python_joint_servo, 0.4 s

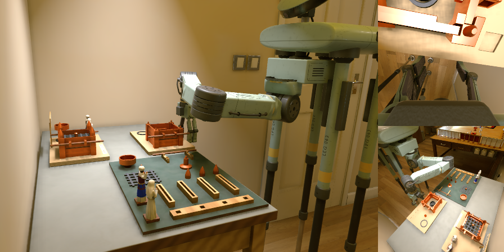R joints -17 95 80 127 80 95 61, 483 -274 18, 0 0 -100, 14 -99 0, 70. Torso joints 592. Base. Camera 1008 834 383, -42 -87 -25, -90 43 3
arm.servo_j([-0.300, 1.665, 1.401, 2.220, 1.390, 1.652, 1.070])
arm.gripper.move(0.070)
torso.move(0.592)
base.move(0.000, 0.000, 0.000)

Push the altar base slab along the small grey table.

arm.servo_j([-0.312, 1.661, 1.407, 2.180, 1.399, 1.655, 1.120])
base.move(0.000, 0.000, -0.001)
